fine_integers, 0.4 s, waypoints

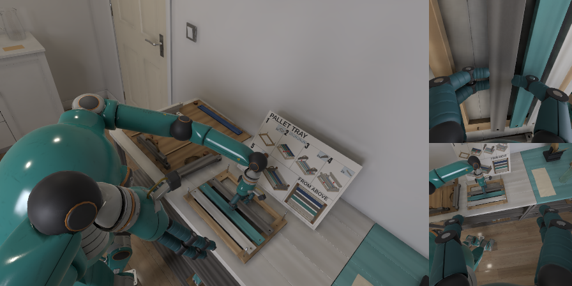R 283 -323 1258, 63 26 -73, 32 -95 -6, 126, tips 0 -75 146, 12 74 147, -12 74 147. L 571 -57 832, -14 -4 -99, -89 -43 14, 31, tips 0 25 130, 12 -23 130, -12 -23 131. Base. Camera 220 -587 1683, 28 70 -66, 95 -29 10
28272,-32343,125837,-27447,-4123,-10605,12610,0,-7490,14558,1151,7363,14674,-1151,7363,14674,57118,-5748,83225,25635,-16160,-1453,3070,0,2494,12961,1152,-2281,12969,-1151,-2292,13066,0,0,0

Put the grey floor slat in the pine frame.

28283,-32344,125822,-27451,-4123,-10600,12610,0,-7487,14559,1151,7360,14675,-1152,7360,14675,57014,-5955,82948,25632,-16157,-1469,1583,0,1532,12581,1152,-1540,12676,-1152,-1563,12795,-16,15,1
